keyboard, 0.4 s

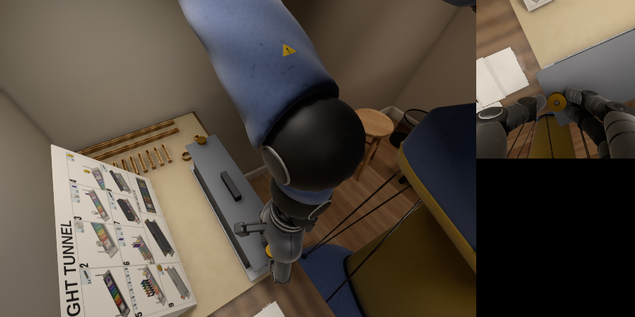R 81 509 147, 0 100 0, -5 0 100, 28, tips 0 -26 176, 15 24 177, -15 24 178. Base. Camera 663, 1 78 62, 100 -1 0

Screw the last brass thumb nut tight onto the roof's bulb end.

> d1 w1 q41 j1 x1
